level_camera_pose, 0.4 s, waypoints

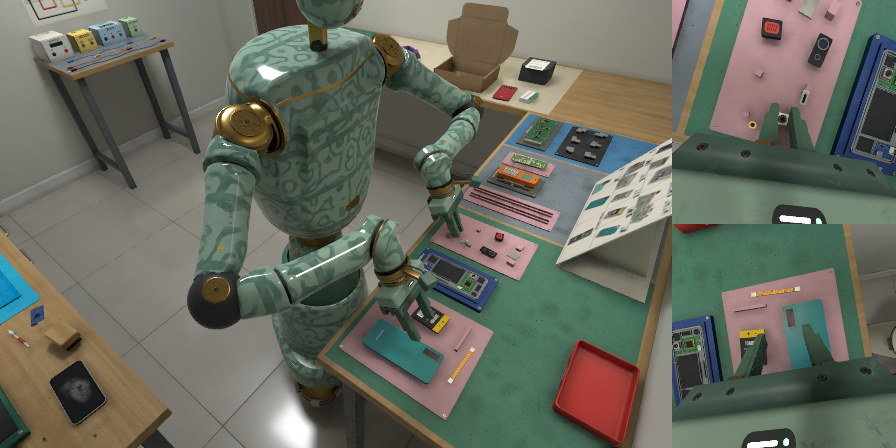R 139 674 437, 41 87 -29, -58 0 -81, 50. L 296 735 766, 38 89 -24, -53 0 -85, 15. Base. Camera 752, -3 67 74, 100 4 0
R535668359541587471442500419050 L574684442538589476447500415015 B500500500

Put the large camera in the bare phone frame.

L574679439538589476447500415012
